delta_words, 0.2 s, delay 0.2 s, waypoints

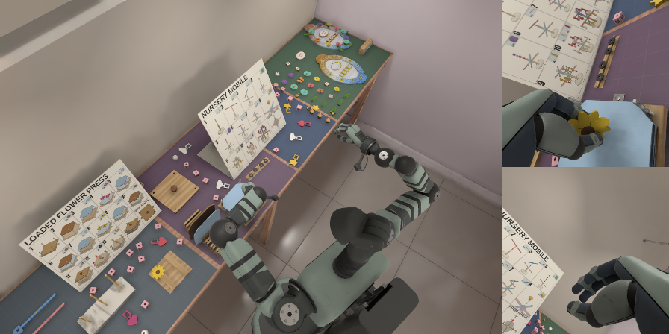R 384 1021 807, -44 70 56, -44 -71 55, 8, tips 12 29 104, 20 50 105, 5 49 105, -8 34 56. L 53 1327 689, 0 100 0, 30 0 -95, 0, tips 12 -30 104, 20 -43 105, 5 -43 106, -8 -35 50. Base. Camera 1407, 4 84 54, 100 -4 0

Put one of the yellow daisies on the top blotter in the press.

R right 0 tipaway 0 close 1t499500500i500499500m500500500r500500500 L down 14 tipaway 0 close 1t501493498i499504498m500504498r500500500 B500500500
